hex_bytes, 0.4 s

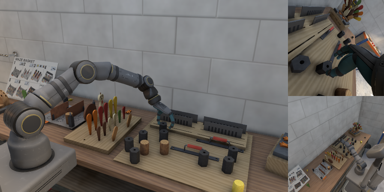R 104 550 998, -1 100 0, 85 1 -52, 50, tips 12 8 105, 18 71 106, 3 71 105. Base. Camera 657, 0 38 93, 100 -1 0

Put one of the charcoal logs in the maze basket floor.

7F37F480A8008008005EE800800800800800800800800800800800800
